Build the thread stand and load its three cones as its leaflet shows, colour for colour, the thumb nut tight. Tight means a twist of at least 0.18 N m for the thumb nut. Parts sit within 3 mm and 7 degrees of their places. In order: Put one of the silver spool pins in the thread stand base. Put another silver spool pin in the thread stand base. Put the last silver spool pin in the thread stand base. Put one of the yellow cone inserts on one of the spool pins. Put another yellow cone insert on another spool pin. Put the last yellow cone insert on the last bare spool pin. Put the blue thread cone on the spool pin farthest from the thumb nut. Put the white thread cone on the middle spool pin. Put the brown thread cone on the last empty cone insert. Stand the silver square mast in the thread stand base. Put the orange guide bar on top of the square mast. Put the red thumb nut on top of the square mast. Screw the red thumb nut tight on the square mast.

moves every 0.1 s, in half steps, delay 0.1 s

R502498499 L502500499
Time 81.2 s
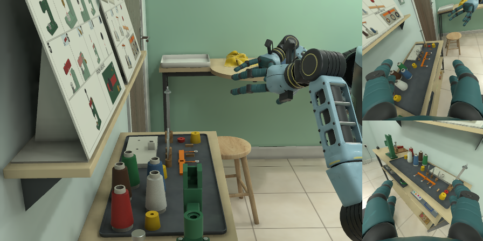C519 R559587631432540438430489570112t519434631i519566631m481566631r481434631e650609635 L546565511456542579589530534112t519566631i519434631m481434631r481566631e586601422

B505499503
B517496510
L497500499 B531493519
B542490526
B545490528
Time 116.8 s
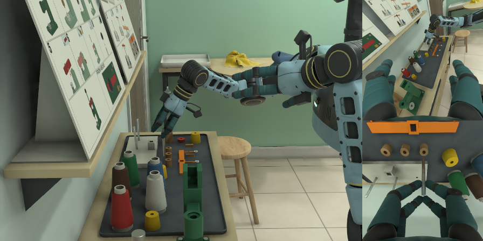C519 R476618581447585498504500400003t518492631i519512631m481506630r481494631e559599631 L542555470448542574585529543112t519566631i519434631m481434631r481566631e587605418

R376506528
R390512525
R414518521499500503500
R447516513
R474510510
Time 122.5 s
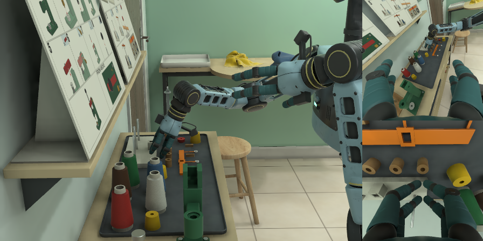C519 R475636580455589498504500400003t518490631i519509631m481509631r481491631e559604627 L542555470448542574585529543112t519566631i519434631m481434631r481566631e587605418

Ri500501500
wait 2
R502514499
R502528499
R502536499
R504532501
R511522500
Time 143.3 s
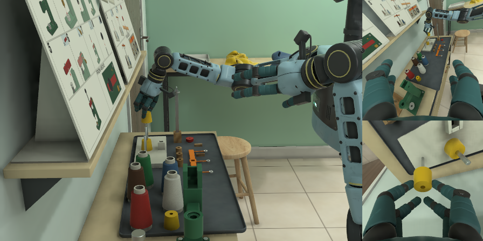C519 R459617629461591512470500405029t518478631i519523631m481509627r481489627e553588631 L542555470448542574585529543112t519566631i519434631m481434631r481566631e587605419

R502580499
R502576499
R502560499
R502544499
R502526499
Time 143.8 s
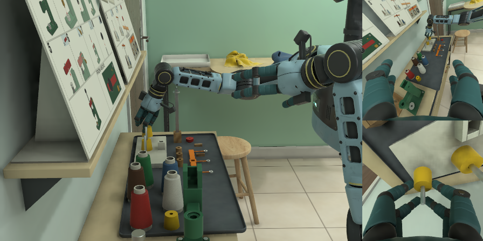C519 R458632629461591513469500405029t518478631i519523631m481509627r481489627e555593631 L542555470448543574585529543112t519566631i519434631m481434631r481566631e587605419

hold
hold
hold
hold
Rt500506498i500489497
Rt500502499i500496499
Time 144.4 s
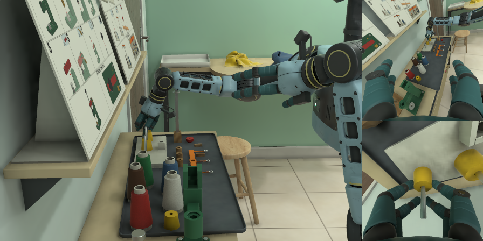C519 R458635629461591513470500405029t518478631i519523631m481509627r481489627e556595630 L542555470448542574585529543112t519566631i519434631m481434631r481566631e587605419

Rt500499500i500501500m500501500r500499500
Rt500497500i500503500m500503500r500497500
Rt500495500i500505500m500506500r500494500
Rt500491500i500509500m500516502r500486502
Rt500495500i500505500m500516503r500486503
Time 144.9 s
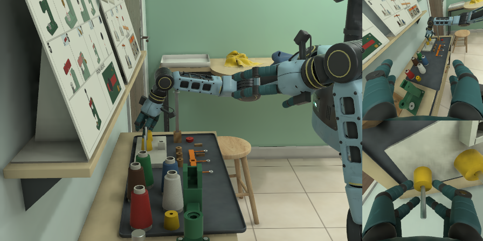C519 R458635629461591513470500405037t518474631i519527631m481513628r481486627e556595630 L542555470448542574585529543112t519566631i519434631m481434631r481566631e587605419

Ri500502500m500513503r500488503
Ri500499500m500508502r500492502
hold
hold
R508472499t500499500i500501500m500503500r500498500
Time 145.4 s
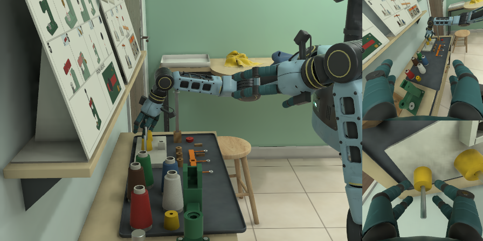C519 R458635629461591513470500405045t518470631i519530631m481529631r481471631e556595630 L542555470448542574585529543112t519566631i519434631m481434631r481566631e587605419

R517446494500498500500i500501500m500502500
R531420474500494500500r500498500
R545412449501492502500
R554420425501490502500
R557434407501490502500
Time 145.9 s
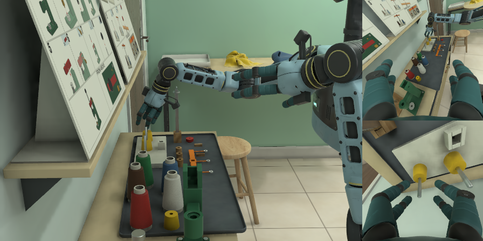C519 R464622623460591512473500404046t518469631i519531631m481531631r481469631e558593634 L542555470448542574585529543112t519566631i519434631m481434631r481566631e587605419

R559448389500490500500
R560458374500490500500
R560464361
R558468355500492500500
R556472352500492500500
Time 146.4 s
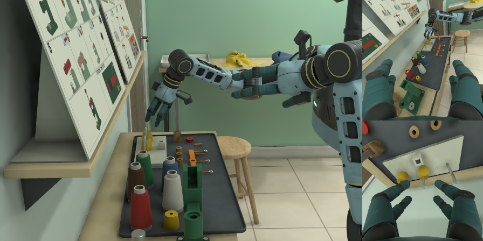C519 R474614603458590510478500403046t518469631i519531631m481531631r481469631e558594633 L542555470448543574585529543112t519566631i519434631m481434631r481566631e587605419

R553476349500490500500
R551480347
R548482346498492501500e449488436
R546486345498492501500e447468443
R544488346498492501500e444448446
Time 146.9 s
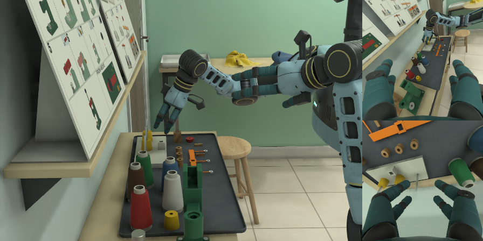C519 R483610574457590508482501402046t518469631i519531631m481531631r481469631e551596623 L542555470448543574585529543112t519566631i519434631m481434631r481566631e587605419

R542494346498492501500e445446437
R540498347498492501500e447446424
R537502346500492500500e451450413
R535504345500490500500
R531508346498490501500
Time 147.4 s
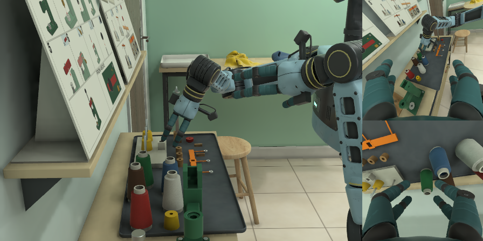C519 R490610544456590506487501401046t518469631i519531631m481531631r481469631e540587610 L542555470448543574585529543112t519566631i519434631m481434631r481566631e587605418

R528512345498490501500
R525518346499490503500
R521526348499490503500
R515534354499490503500
R509542361497490503500
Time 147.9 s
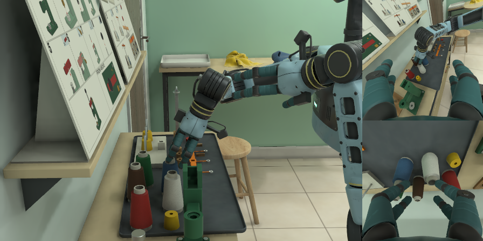C519 R494613514456590504493501400046t518469631i519531631m481531631r481469631e536584586 L542555470448543574585529543112t519566631i519434631m481434631r481566631e587605418

R497558375497488503500
R488572392498486505500
R477582425498484505500
R472582457498484505500
R477560483
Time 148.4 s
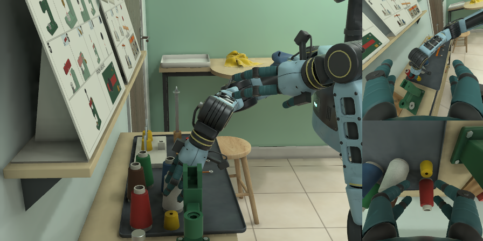C519 R493625492454589501501501400046t518469631i519531631m481531631r481469631e540584566 L542555470448542574585529543112t519566631i519434631m481434631r481566631e587605418

hold
hold
hold
hold
hold
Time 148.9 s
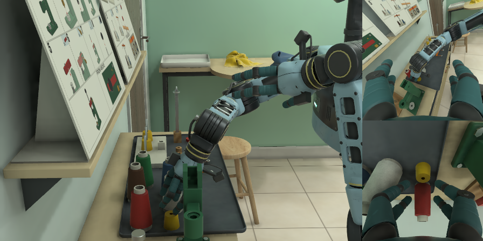C519 R490631491453588498505500400046t518469631i519531631m481531631r481469631e542586564 L542555470448542574585529543112t519566631i519434631m481434631r481566631e587605418

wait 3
R494520500
R487538498
R485548499
R485544501
R492528503
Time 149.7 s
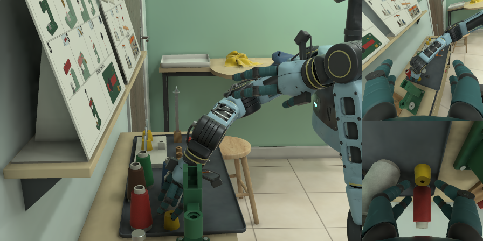C519 R488636490453588498505500400046t518469631i519531631m481531631r481469631e543588563 L542555470448542574585529543112t519566631i519434631m481434631r481566631e587605418

hold
R501506502
hold
hold
hold
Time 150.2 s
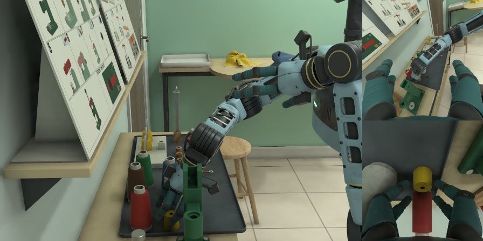C519 R487640490453588498505500400046t518469631i519531631m481531631r481469631e543589562 L542555470448542574585529543112t519566631i519434631m481434631r481566631e587605418

Rt500506500i500494500m500494500r500505500
Rt500512500i500488500m500488500r500511500
Rt500512500i500488500m500488500r500511500
Rt500502500i500497500m500497500r500503500
Rt500503499i500493498m500495498r500505499
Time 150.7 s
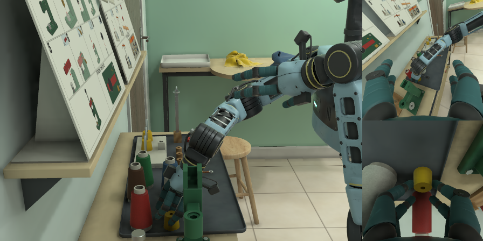C519 R487640490453588498505500400030t518477631i519524632m481520631r481478631e543589562 L542555470448542574585529543112t519566631i519434631m481434631r481566631e587605418

Rt500506498i500487496m500491497r500509497
Rt500508498i500487496m500490497r500510497
Rt500510497i500485496m500491497r500510497
Rt500511497m500494498
Rt500510497
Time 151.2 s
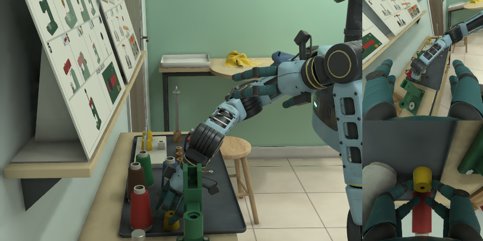C519 R487640490453588498505500400029t518478631i519523631m481511628r481488628e543589562 L542555470448542574585529543112t519566631i519434631m481434631r481566631e587605418

Rr500501500
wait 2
R501474502
R499448503
R493418505
R487404511e483452506
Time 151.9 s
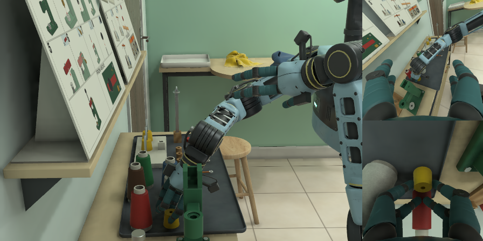C519 R487637490453588498505500400029t518478631i519523631m481508627r481490627e543588562 L542555470448542574585529543112t519566631i519434631m481434631r481566631e587605418

R476394528
R468396546
R460406572
R459418592
R458436607
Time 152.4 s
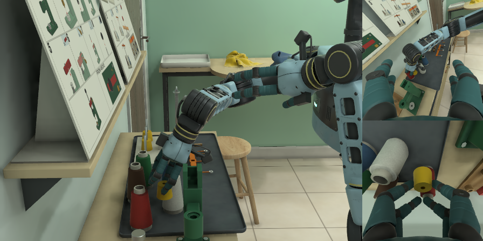C519 R482618496453588498505500400029t518478631i519523631m481508627r481490627e539580567 L542555470448542574585529543112t519566631i519434631m481434631r481566631e587605418

R458450618
R459466628
R460476636
R462486642
R466492645
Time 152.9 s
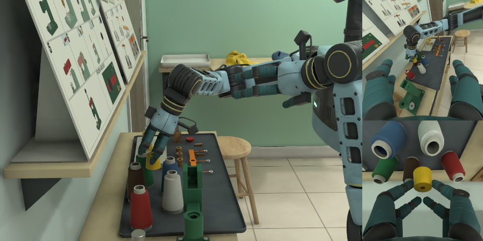C519 R474609518453588497505500400029t518478631i519523631m481508627r481490627e535578585 L542555470448542574585529543112t519566631i519434631m481434631r481566631e587605418

R468496646
R469500643e518504602
R472504640e523502598
R474506637
R477506640
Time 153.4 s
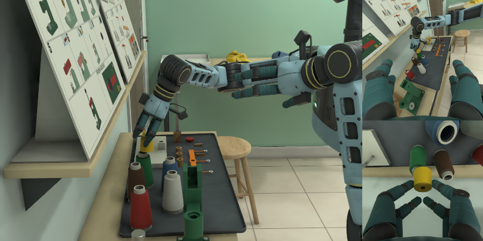C519 R467608545453588497505500400029t518478631i519523631m481508627r481490627e537580606 L542555470448542574585529543112t519566631i519434631m481434631r481566631e587605418

R478506644
R481508645
R485510644500500500500t500509498i500484495
R488512626
R493516603
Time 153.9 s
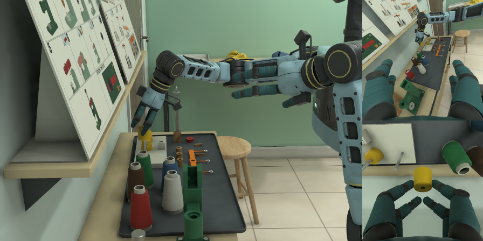C519 R462610572453588497505500400029t518478631i519523631m481508627r481490627e544581622 L542555470448542574585529543112t519566631i519434631m481434631r481566631e587605418

R497512567
hold
hold
hold
hold
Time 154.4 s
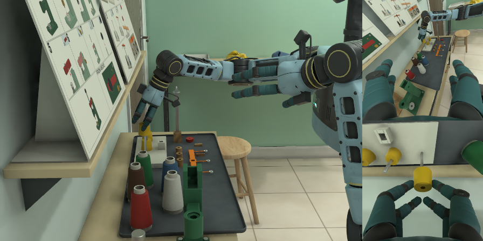C519 R461612585453588497505500400029t518478631i519523631m481508627r481490627e549581629 L542555470448542574585529543112t519566631i519434631m481434631r481566631e587605418

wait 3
R505504502
R505510502498500501500
R506518504
R503522503
R503532503
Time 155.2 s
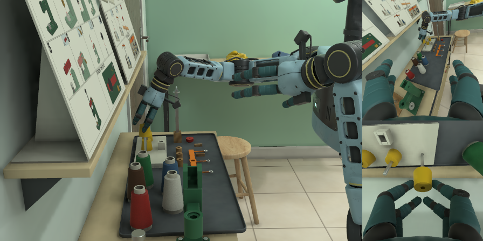C519 R462614586453588497505499400029t518478631i519523631m481508627r481490627e549582630 L542555470448542574585529543112t519566631i519434631m481434631r481566631e587605418

R503546501
R503564501
R503576501
R503580501
R502574499
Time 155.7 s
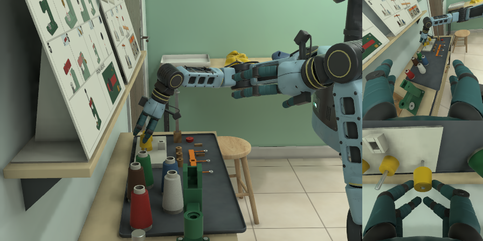C519 R461624586453588497505499400029t518478631i519523631m481508627r481490627e551586630 L542555470448542574585529543112t519566631i519434631m481434631r481566631e587605418

R502560499
R504546499
R503526501
R503514501
Re498494501
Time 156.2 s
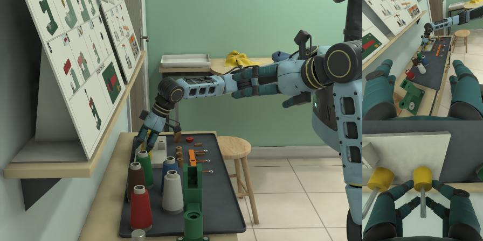C519 R462635586453588497505499400029t518478631i519523631m481508627r481490627e552590629 L542555470448542574585529543112t519566631i519434631m481434631r481566631e587605418

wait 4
Rt500507498i500488496
Rt500502500i500496499
Rt500499500i500501500m500501500r500499500
Rt500497500i500503500m500503500r500497500
Rt500495500i500505500m500506501r500494501
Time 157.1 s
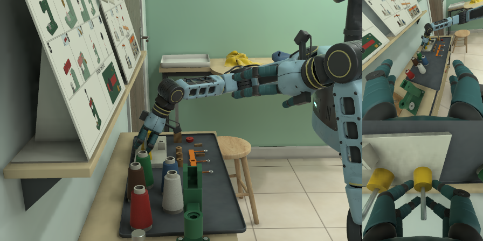C519 R462635586453588497505499400031t518477631i519524631m481508627r481490627e552589629 L542555470448542574585529543112t519566631i519434631m481434631r481566631e587605418

Rt500491500i500508500m500516503r500485503
Rt500495500i500504500m500517503r500485503
Rm500514503r500487502
Rm500509502
Rr500496501
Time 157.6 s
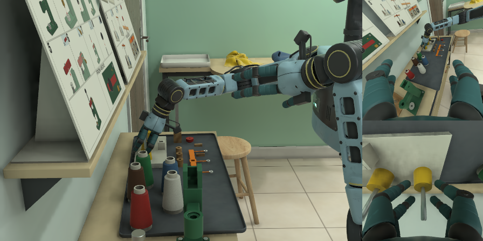C519 R462635586453588497505499400045t518470631i519530631m481526630r481474630e552589629 L542555470448542574585529543112t519566631i519434631m481434631r481566631e587605418

Rr500497501
hold
Rr500499500
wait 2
R509470501t500494500i500506500m500507500r500494500
R518442496
R532416476500494500500
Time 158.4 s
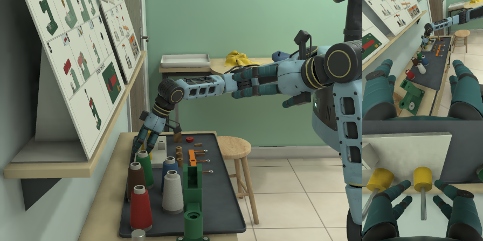C519 R462633586453588497505499400050t518467631i519533631m481532631r481468631e552588630 L542555470448542574585529543112t519566631i519434631m481434631r481566631e587605418

R543408450500488500500
R551416419500482500500
R555430399500480500500
R557448381502478499500
R557460371502478499500
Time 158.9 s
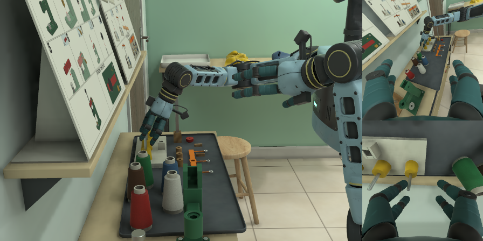C519 R469619576453588494512499401056t518464631i519536631m481536631r481465631e551585630 L542555470448542574585529543112t519566631i519434631m481434631r481566631e587605418

R559470365500476500500
R559476364499476498500
R560480367500476500500
R560486374500478500500
R554498391500478500500
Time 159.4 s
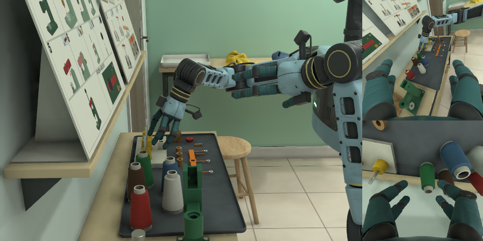C519 R480613550455588487527500404056t518464631i519536631m481536631r481464631e544585620 L542555470448542574585529543112t519566631i519434631m481434631r481566631e587605418

R544506410500480500500
R529508440
hold
hold
hold
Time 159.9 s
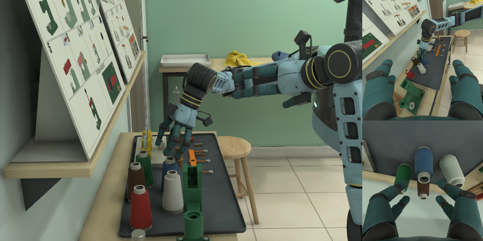C519 R487614534456588483537501407056t518464631i519536631m481536631r481464631e540586611 L542555470448542574585529543112t519566631i519434631m481434631r481566631e587605418

hold
hold
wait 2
R496518501
R494538500
R491552499497500499500e504512501
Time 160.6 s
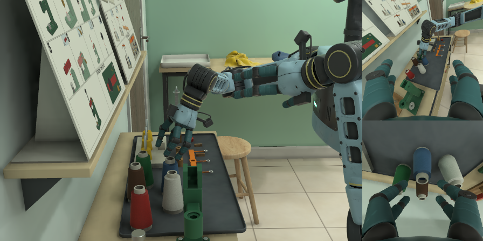C519 R487615533456588483538500407056t518464631i519536631m481536631r481464631e540586611 L542555470448542574585529543112t519566631i519434631m481434631r481566631e587605418

R490552497e506516500
R491546499e504512499
R493536498
hold
R500512500
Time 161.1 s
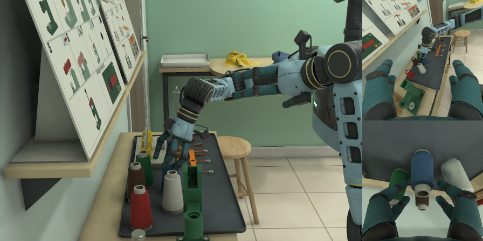C519 R485624533457588482538499407056t518464631i519536631m481536631r481464631e541589611 L542555470448542574585529543112t519566631i519434631m481434631r481566631e587605418

hold
hold
hold
Rt500506500i500494500m500494500r500506500
Rt500512500i500488500m500488500r500512500
Rt500512500i500488500m500488500r500512500
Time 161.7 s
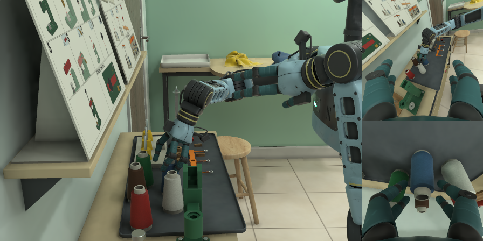C519 R485625532457588482538499407054t518465631i519535631m481535631r481465631e542590611 L542555470448542574585529543112t519566631i519434631m481434631r481566631e587605418

Rt500502499i500496499m500496499r500504499
Rt500505498i500489497m500492497r500508497
Rt500512496i500480493m500484494r500516494
Rt500516496i500476492m500480493r500520493
Rt500515496m500486495r500514495
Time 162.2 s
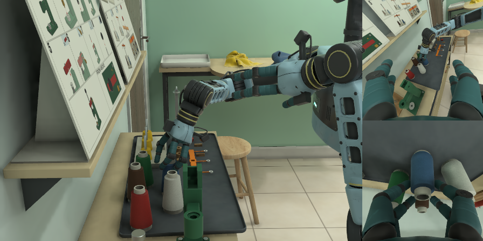C519 R485625532457588482538499407040t518472630i519528631m481520629r481480629e542590611 L542555470448542574585529543112t519566631i519434631m481434631r481566631e587605418

Rt500519495i500474491m500489496r500511496
Rm500495499r500505499
Rt500513497i500481495m500503502r500497502
Rt500508499i500487498m500509504r500491504
Ri500487497
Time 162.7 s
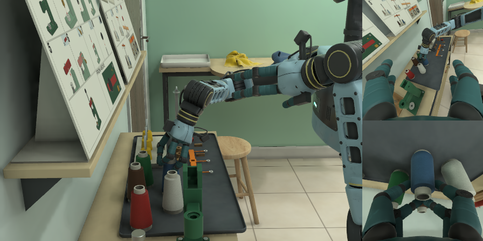C519 R485625532457588482538499407039t518473631i519528631m481510626r481491626e542590611 L542555470448542574585529543112t519566631i519434631m481434631r481566631e587605418

R501494504
R500476511500502500500t500509498
R496454525500506500500
R487440558500512500500
R477436589500518500500
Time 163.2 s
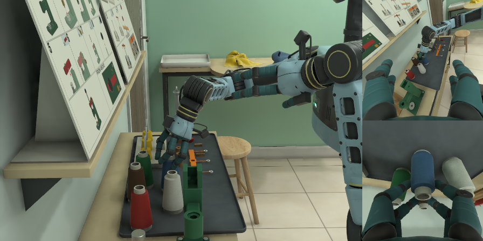C519 R485621534457588482536499407039t518473631i519528631m481515629r481485628e541589611 L542555470448542574585529543112t519566631i519434631m481434631r481566631e587605418

R468436612500520500500t500511498i500483496m500497499r500503499
R463438620499522498500t500512497i500481495m500495498r500505498
R455436621499522498500t500514496i500478493m500493497r500507497
R450432620499522498500t500515496i500476493m500492497r500508497
R445430618500522500500t500517495i500473491m500492497r500508497
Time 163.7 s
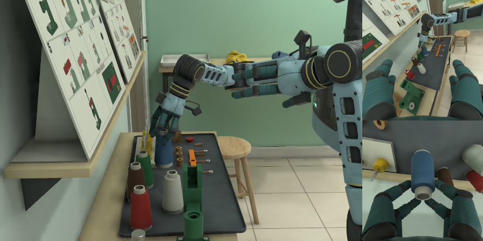C519 R477610555455589488524498403039t518473631i519528631m481510626r481490626e544583621 L542555470448542574585529543112t519566631i519434631m481434631r481566631e587605418

R441432617500522500500i500472490
R440438616500520500500
R441450611500518500500
R448468598500518500500
R457484582500516500500
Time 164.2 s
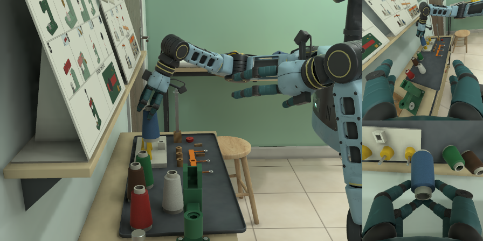C519 R466598577455589493511498401038t518474631i519528631m481507625r481494625e546577626 L542555470448542574585529543112t519566631i519434631m481434631r481566631e587605418

R473496555501512502500
hold
R496500512
hold
hold
